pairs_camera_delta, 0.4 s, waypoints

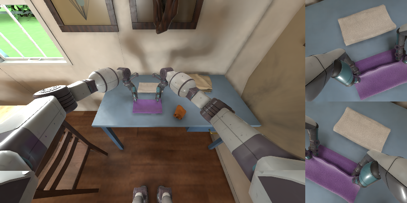R 45 -17 918, -18 98 7, -4 -8 100, 0, tips 21 46 154, 31 64 155, 6 63 154. L -153 -21 918, 24 97 9, 3 8 -100, 0, tips 21 -44 154, 32 -62 155, 6 -60 153. Base. Head 0 50. Camera 1544, 0 -64 -77

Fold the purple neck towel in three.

R: position x=+0 y=+1 z=+4 rotation rx=-0.3 ry=+0.3 rz=-0.2 thumb thumb_x=+2 thumb_y=+20 thumb_z=-7 index index_x=-2 index_y=-13 index_z=-5 middle middle_x=+1 middle_y=-4 middle_z=-2 | L: position x=+0 y=+1 z=+4 rotation rx=-0.2 ry=-0.1 rz=+0.3 grip=+1 thumb thumb_x=+2 thumb_y=-22 thumb_z=-8 index index_x=-2 index_y=+13 index_z=-5 middle middle_x=+0 middle_y=+4 middle_z=-2 | base forward=+0 left=+0 turn_left=+0.0 | head pan=+0.8 tilt=-0.1
